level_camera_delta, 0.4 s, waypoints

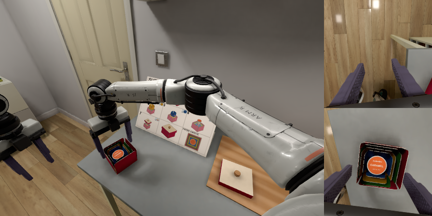R -189 447 376, 0 100 0, 73 0 68, 111. L -428 432 271, 0 100 0, 39 0 92, 59. Base. Camera 550, 0 56 83, 100 0 0

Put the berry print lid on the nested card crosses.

R519507489499500500437 L500500500 B500500500
